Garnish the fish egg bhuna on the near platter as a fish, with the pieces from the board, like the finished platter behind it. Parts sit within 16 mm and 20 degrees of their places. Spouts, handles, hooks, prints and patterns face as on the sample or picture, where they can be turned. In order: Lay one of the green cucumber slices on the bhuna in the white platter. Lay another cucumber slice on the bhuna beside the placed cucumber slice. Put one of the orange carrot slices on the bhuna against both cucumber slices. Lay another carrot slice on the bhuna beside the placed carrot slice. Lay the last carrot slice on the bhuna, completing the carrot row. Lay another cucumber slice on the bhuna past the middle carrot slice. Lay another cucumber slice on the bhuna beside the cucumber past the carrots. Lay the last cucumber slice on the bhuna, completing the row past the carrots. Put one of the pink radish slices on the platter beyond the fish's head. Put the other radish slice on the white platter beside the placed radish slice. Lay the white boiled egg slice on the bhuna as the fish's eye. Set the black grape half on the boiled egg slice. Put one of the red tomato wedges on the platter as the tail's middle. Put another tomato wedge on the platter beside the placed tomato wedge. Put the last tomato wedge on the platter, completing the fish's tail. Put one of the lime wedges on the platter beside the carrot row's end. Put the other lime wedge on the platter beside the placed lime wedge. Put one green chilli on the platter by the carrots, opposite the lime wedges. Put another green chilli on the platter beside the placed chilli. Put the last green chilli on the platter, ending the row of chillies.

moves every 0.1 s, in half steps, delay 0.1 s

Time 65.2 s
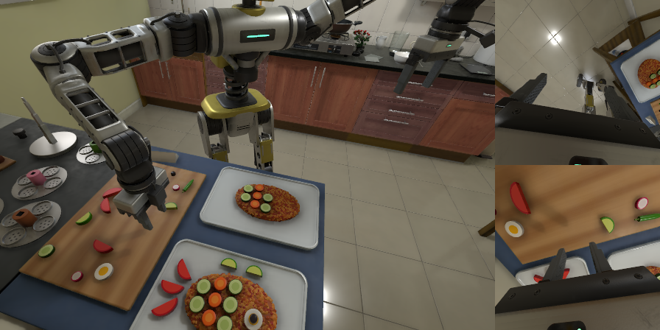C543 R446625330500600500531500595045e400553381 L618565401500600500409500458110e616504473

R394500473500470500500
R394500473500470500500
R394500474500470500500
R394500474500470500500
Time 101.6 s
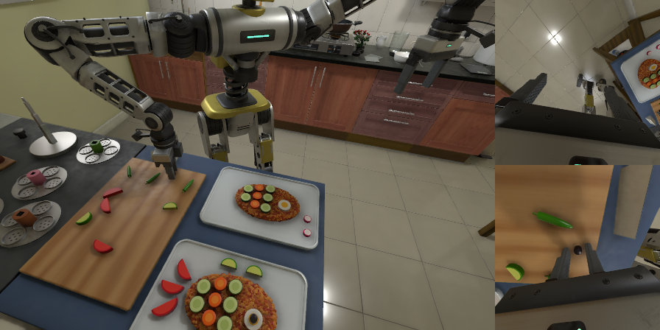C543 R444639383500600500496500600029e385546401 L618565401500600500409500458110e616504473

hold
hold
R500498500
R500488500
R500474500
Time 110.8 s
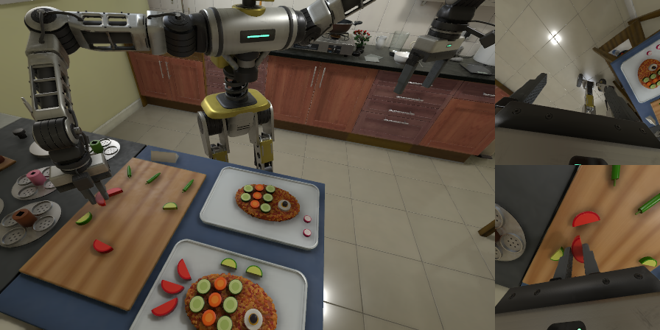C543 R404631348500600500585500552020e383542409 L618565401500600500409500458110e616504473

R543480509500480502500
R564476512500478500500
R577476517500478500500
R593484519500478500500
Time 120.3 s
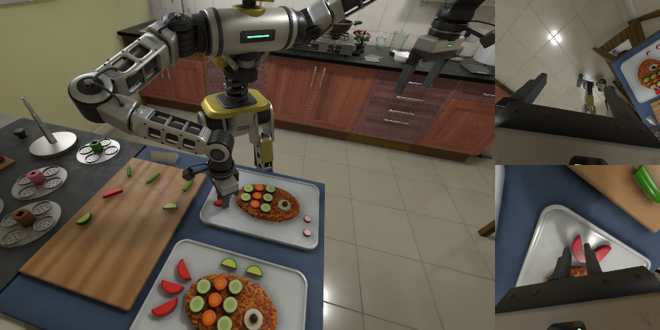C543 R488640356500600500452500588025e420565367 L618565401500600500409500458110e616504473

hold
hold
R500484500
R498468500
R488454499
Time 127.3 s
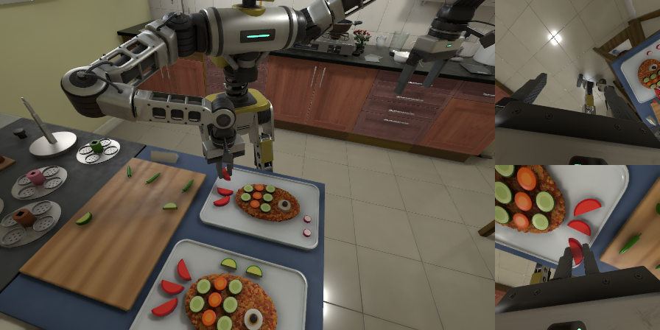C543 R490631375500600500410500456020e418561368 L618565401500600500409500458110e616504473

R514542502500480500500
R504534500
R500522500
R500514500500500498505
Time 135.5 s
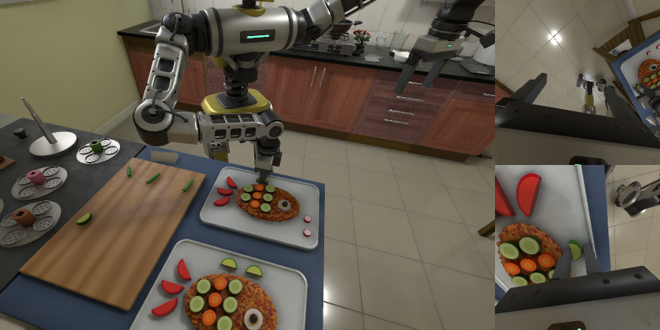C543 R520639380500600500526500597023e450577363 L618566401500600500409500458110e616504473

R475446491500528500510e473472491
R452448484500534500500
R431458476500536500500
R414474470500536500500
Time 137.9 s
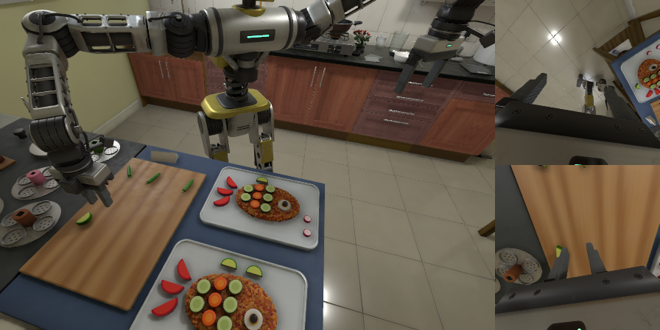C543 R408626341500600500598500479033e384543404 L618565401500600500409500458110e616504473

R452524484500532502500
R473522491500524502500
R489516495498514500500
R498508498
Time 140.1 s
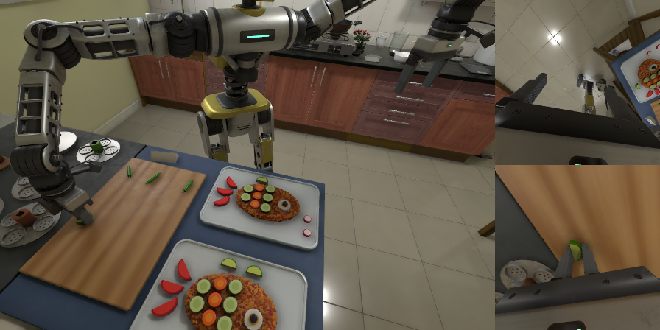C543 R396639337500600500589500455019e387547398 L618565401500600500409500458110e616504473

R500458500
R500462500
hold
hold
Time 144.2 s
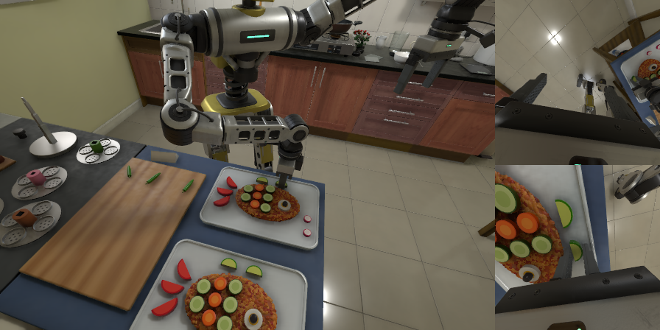C543 R535640376500600500527500596024e465576364 L618565401500600500409500458110e616504473

hold
hold
hold
R500484498
R498468498500502500500
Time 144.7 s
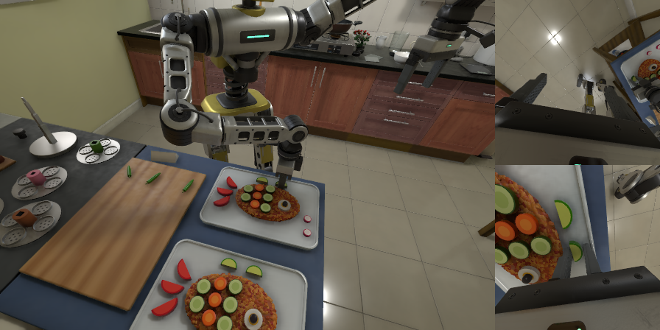C543 R535640376500600500527500596024e465576364 L618565401500600500409500458110e616504473

R488454499500518500500
R473446497500536500503
R447448494500548500500
R423458493500556500500
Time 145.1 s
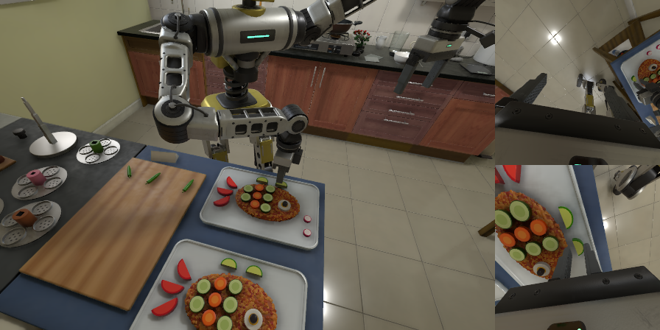C543 R532631376500600500539500592027e461573362 L618566401500600500409500458110e616504473

R405476493500558500500
R396490492502558502500
R392498491502560502500
R392500491500560500500
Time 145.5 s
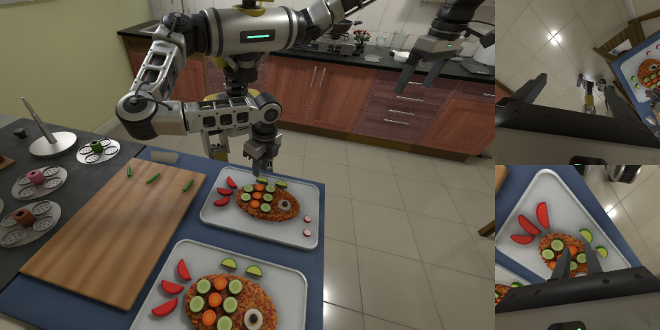C543 R513625374500600500574500567027e442571362 L618565401500600500409500458110e616504473

R392500491500560500500e387476536
R392500491500560502500e390466541
R390502491500558502500
R392504491500558502500
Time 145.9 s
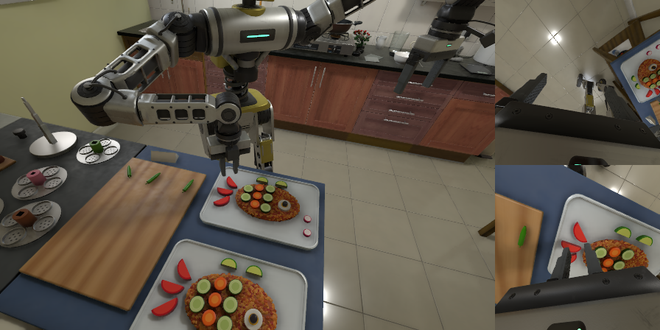C543 R489625372500600500596500528027e417566370 L618565401500600500409500458110e616504473

R398508490500560500500
R408514493500558500500
R427520493500550500500
R447522494500542500500
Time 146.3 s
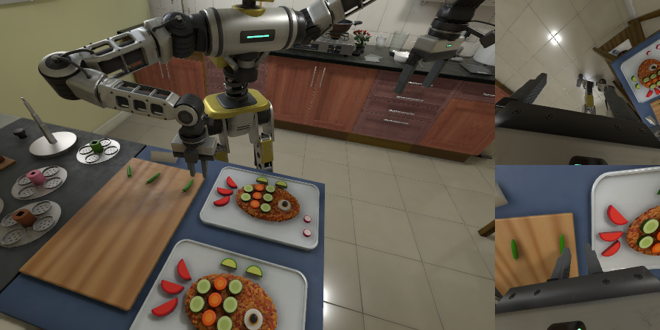C543 R467627371500600500599500484027e397558384 L618565401500600500409500458110e616504473

R469522498500528502500
R488518499500514502500
R496510498500506500500
hold
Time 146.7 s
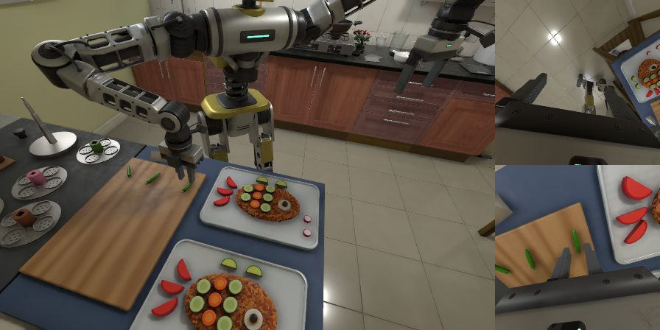C543 R459631370500600500592500462027e393555389 L618565401500600500409500458110e616504473

hold
hold
R500522500
R500544500
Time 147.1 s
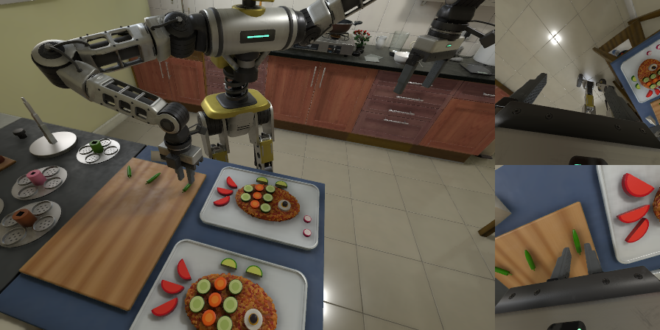C543 R459632370500600500592500461027e393555389 L618565401500600500409500458110e616504473

R500540502
R502522500
R500510500
R500504500
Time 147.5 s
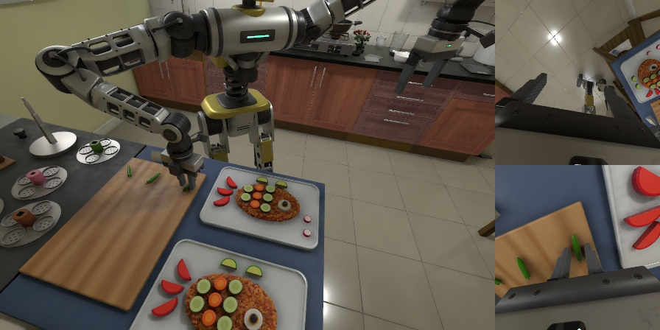C543 R459639370500600500592500461027e394558388 L618565401500600500409500458110e616504473

hold
R500500500500500500482
hold
hold
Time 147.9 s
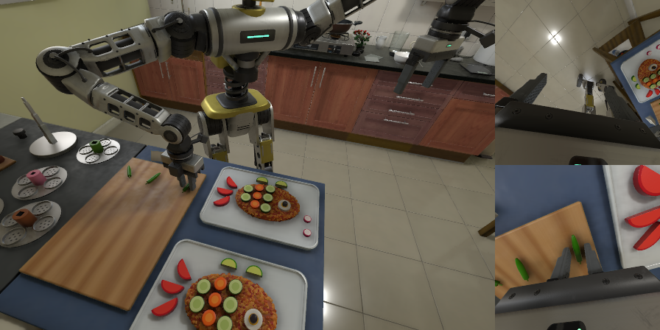C543 R459639370500600500592500461015e394558388 L618565401500600500409500458110e616504473

hold
R500498500
R500488500
R500474500
R500462500
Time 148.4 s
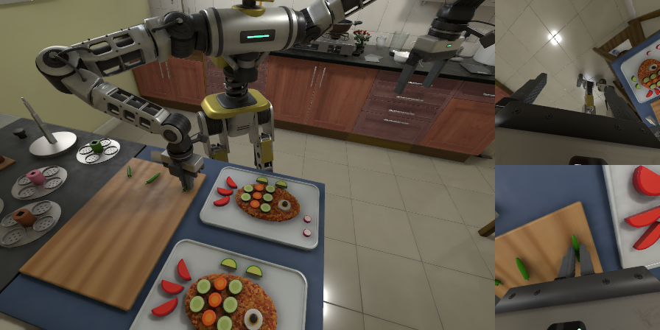C543 R459638370500600500592500461010e394558388 L618565401500600500409500458110e616504473

R500456500
R500472500
R500490500
hold
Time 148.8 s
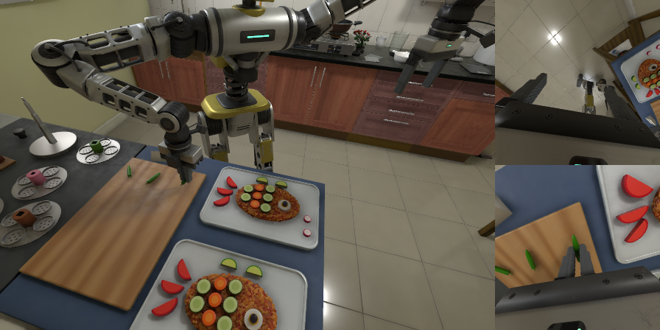C543 R459631370500600500592500461010e393555389 L618565401500600500409500458110e616504473

hold
R513492490502482500500
R528484481502462500500
R541480473500444500500
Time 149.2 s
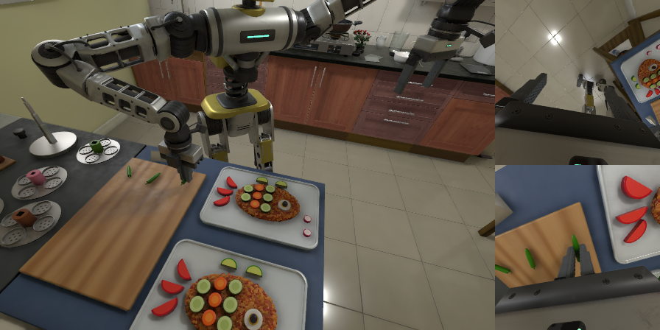C543 R460630369500600500594500466010e393555388 L618565401500600500409500458110e616504473

R552478465498430500500
R562482460500418500500e550522450
R567488456500412500500e560518446
R569494453500410500500e566516448
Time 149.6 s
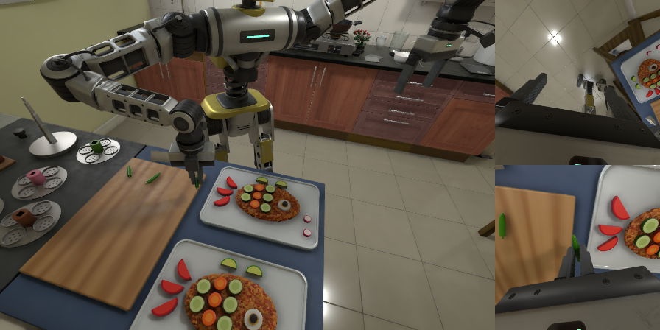C543 R471626362500600500599500516010e402560380 L618565401500600500409500458110e616504473

R571500453500410500500
R571502453498410500500
R571502453498410498500
R569506453500408498500
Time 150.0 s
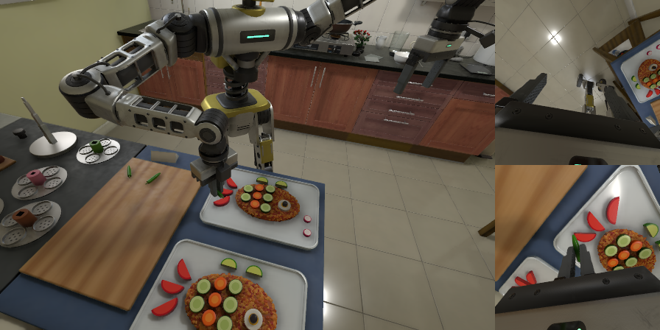C543 R486625352499600500567500574010e417564369 L618566401500600500409500458110e616504473

R567516456500410500500
R560528461500416500500
R549536468500426498500
R532542478498440498500
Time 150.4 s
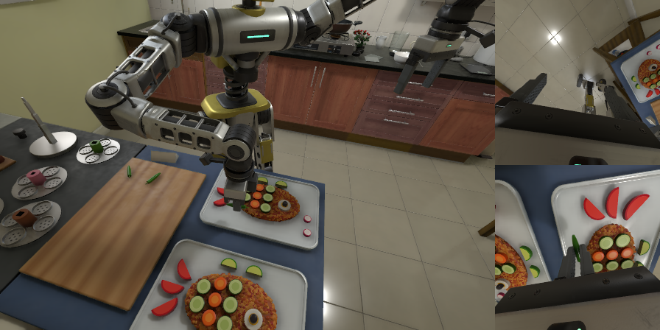C543 R501629342499600501508499600010e432566363 L618565401500600500409500458110e616504473

R517544488498458500500
R506538497500478500500
R502528500
R500518500
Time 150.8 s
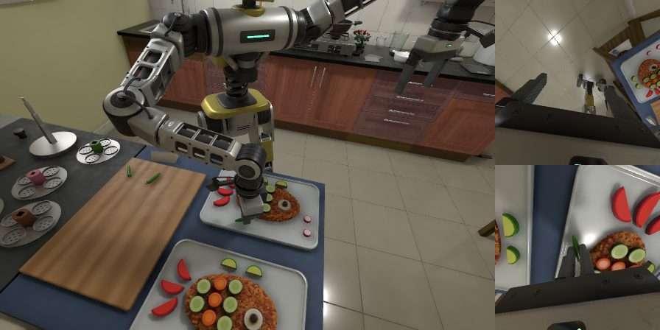C543 R505637339499600501475499597010e439569362 L618565401500600500409500458110e616504473

R500512500500500500506
R500506500
hold
hold
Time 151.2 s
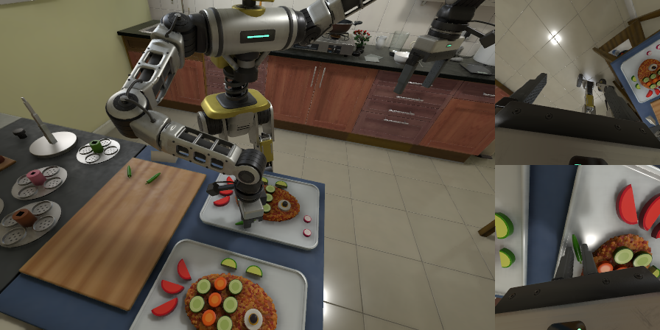C543 R506640339499600501474499597016e439571362 L618565401500600500409500458110e616504473

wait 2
R500486500
R498470500500502498500
R488454503498514498500
R475446511500526500509
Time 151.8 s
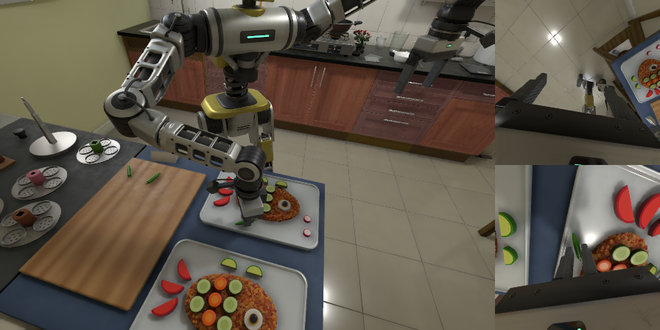C543 R505637339500600500475500597016e438569362 L618566401500600500409500458110e616504473

R454448522500532500500
R433458532500534502500
R416474538500532502500
R408488541502532500500
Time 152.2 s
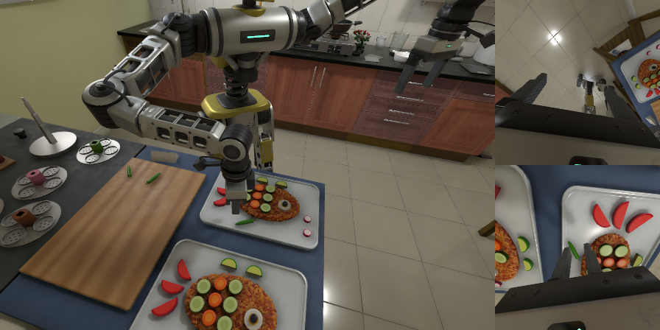C543 R496627344500600499497501600025e427565364 L618566401500600500409500458110e616504473

R405496544502534500500
R405500544500534500500
R405502544500532500500
R405500544502532500500
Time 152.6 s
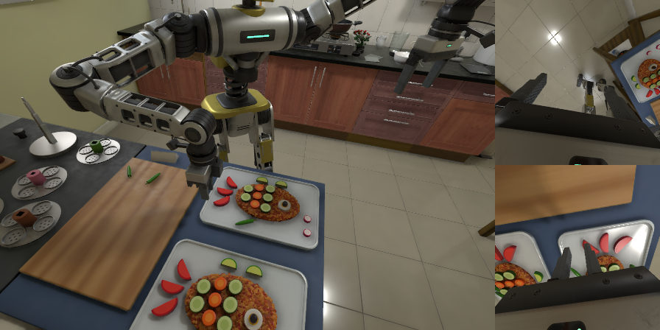C543 R475625353500600500522500598025e407560375 L618565401500600500409500458110e616504473

R405500544502532502500
R405500544500532502500
R405500544500532500500
R403500544500532500500
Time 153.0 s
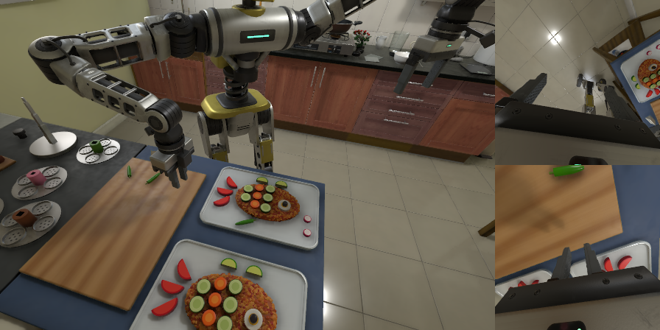C543 R455625363500600500545500589025e391551391 L618566401500600500409500458110e616504473

R403500544502532500500
R405500544502532500500e471448596
R405502544500532500500e481450595
R407504544500534500500e489450592
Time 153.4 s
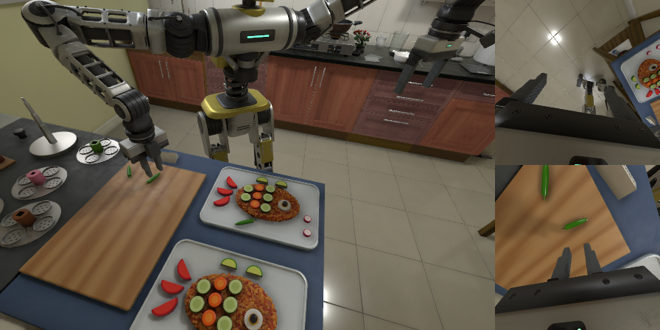C543 R433625372500600500565500576025e382538412 L618566401500600500409500458110e616504473

R411508543500534502500
R420514538500532502500
R435520528500532500500
R450522520500530500500
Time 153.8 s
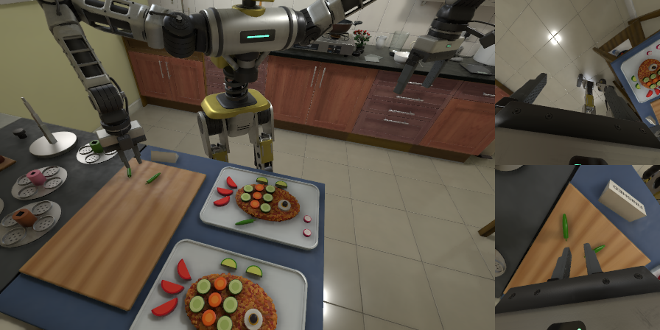C543 R414627381500600500582500557025e381528429 L618566401500600500409500458110e616504473

R471520512500522500500
R489516505500514500500
R498510502
R500504500
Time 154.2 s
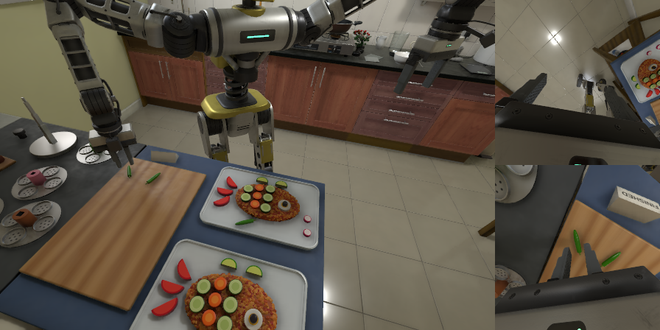C543 R407631384501600500591500542025e382527431 L618565401500600500409500458110e616504473

hold
hold
R500522500
R500542500
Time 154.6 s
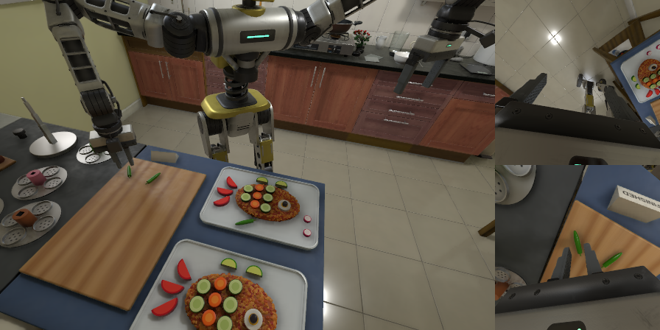C543 R407632384500600499591500541025e381527431 L618565401500600500409500458110e616504473

R500540500
R500524500
R500510500
hold
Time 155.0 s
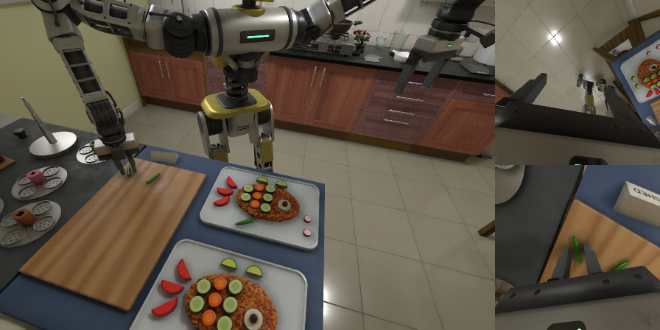C543 R407639384500600500591500542025e381531425 L618565401500600500409500458110e616504473

hold
R500500500502500502484
hold
R500500500500500500500
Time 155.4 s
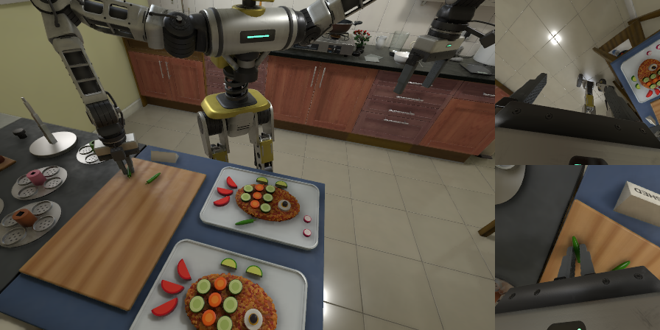C543 R407639384500600501591500542011e381531425 L618565401500600500409500458110e616504473

R500500500500500500497
R500500500500500500500
hold
R500498500
R500488500
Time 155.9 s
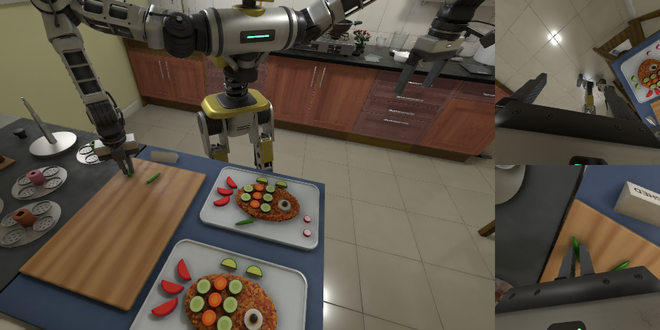C543 R407639384500600500591500542010e381531425 L618565401500600500409500458110e616504473

R500476500
R500462500e502488530
R500456500
R500472500
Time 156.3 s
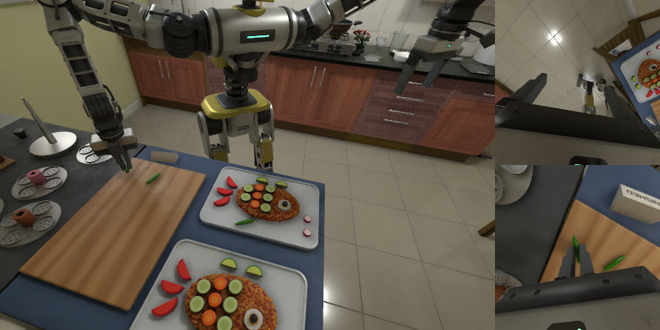C543 R407633384500600500591500541010e381529429 L618566401500600500409500458110e616504473

R500490500
hold
hold
R519492492500488500500
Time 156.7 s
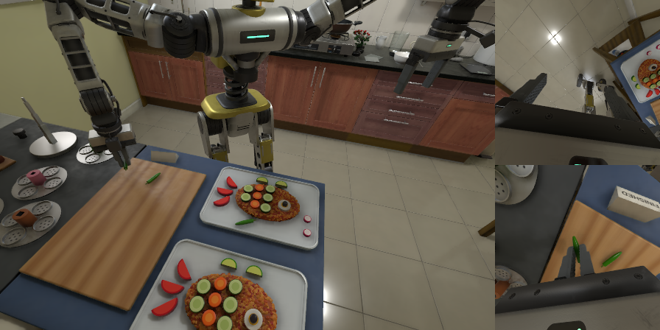C543 R407631384500600500591500542010e382527431 L618565401500600500409500458110e616505473

R538482483500474500500
R557476475500468500500
R573476469500468500500
R586484463500468500500
